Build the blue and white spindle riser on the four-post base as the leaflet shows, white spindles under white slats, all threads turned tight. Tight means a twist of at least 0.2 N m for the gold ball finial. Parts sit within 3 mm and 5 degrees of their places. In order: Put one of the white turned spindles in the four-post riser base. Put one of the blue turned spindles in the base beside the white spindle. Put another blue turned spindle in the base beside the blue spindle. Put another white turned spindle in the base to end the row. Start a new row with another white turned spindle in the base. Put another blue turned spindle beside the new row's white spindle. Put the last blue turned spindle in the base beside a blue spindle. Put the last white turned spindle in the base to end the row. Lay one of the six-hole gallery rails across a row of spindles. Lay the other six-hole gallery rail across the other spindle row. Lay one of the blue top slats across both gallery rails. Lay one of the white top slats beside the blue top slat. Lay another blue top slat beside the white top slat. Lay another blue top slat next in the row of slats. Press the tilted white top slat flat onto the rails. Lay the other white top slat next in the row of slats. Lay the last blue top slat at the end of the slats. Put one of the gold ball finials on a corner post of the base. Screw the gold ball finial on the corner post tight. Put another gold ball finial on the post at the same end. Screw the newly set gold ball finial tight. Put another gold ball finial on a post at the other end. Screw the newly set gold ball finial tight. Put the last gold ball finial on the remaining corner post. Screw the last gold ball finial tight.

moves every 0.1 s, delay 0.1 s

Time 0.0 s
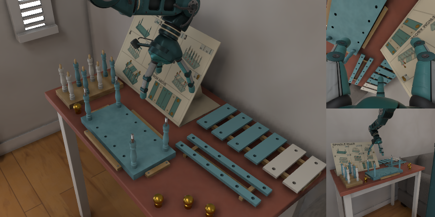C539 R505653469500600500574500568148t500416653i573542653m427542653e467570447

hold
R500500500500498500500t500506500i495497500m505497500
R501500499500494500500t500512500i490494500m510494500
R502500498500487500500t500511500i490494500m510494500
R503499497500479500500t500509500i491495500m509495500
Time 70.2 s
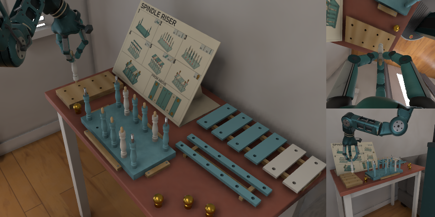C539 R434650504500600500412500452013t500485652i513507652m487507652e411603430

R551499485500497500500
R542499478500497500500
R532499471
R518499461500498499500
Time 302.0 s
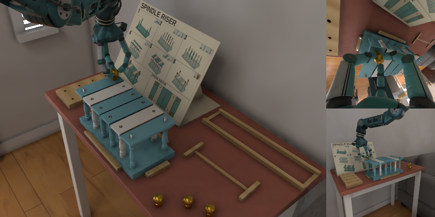C539 R466652486520593468549463421028t500478651i516509650m478513653e440577430

R499500499m505497500
Rm505497500
R501500501500502500500m505497500
R501500501500509500500m505497500
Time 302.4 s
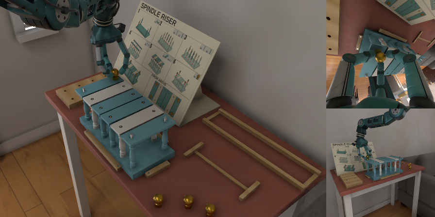C539 R465652485520593468549462421027t500475653i520511652m484509653e440577430

R501500501500516500500t500509497i489494495m511493494
R501500501500520500500t500518492i478487488m522487485
R502499502500521500500t500524487i471483480m530483476
R502499502500521500500t500523488i473484482m528484478
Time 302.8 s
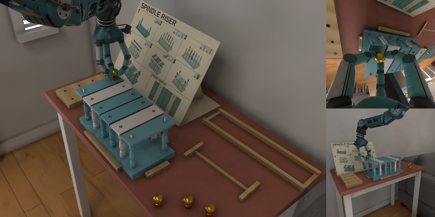C539 R465653485511593464529462412021t500478652i517510651m487508652e441575431

R502498502501521499500
R501497502501522499500i475486483
R501497502501522499500
R502497503500522499500m526485480
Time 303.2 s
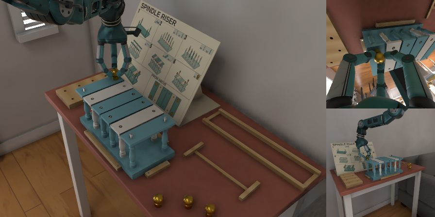C539 R465653485500593462501462407019t500478652i516509650m488507651e442574431

R502498502500521499500
R501497502500514499500m523486482
hold
Ri474484482m522487483
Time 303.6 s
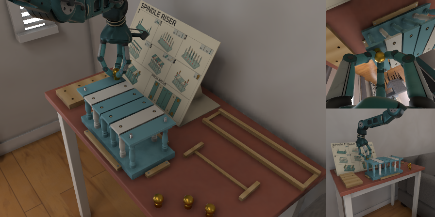C539 R465653485492593463480462410018t500478652i517510651m490506651e443573432

R500497501
Rt500518491i479487487m517490488
Rt500506498i493495497m506496497
Rt500499500i501500500m499500500
Rt500499500m499501500
R500498501501501500500t500499499i501500499m498501499
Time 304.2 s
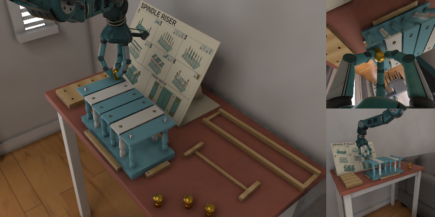C539 R465652485491593463480462410022t500476652i519511652m489507652e443573432

R501494501504500499500t500499499i501500499
R500488499507500497500t500495500i504502500m494504500
R499478497508500496500t500491501i508504500m485509501
R499469496507499497500t500494501i507504501m486508502
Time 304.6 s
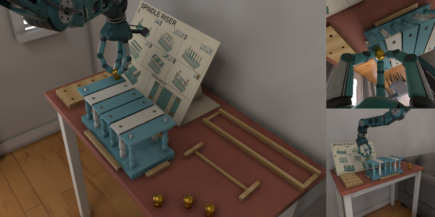C539 R466648486494595470478470407030t500472652i521512652m485509651e440582424

R501463496500497499500t500498500m491505501
R503463493494494502500t500501500
R508471488492487503500
R513483481492480502500
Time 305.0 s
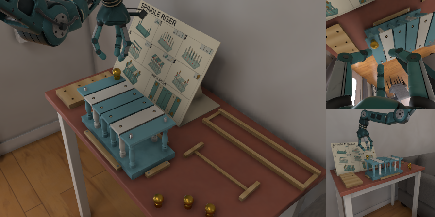C539 R467633483497595470485470406045t500469652i527515652m473515652e441582424

R518495473494473501500
R521505465497467501500
R523511461499464501500
R524512461501463501500
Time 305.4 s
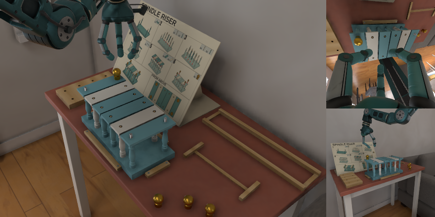C539 R475632471510593465525464410045t500469652i527516652m473515652e443587416

R524513462502462500500
R524513462503462498500
R524513461504461494500
R523513460505460491500
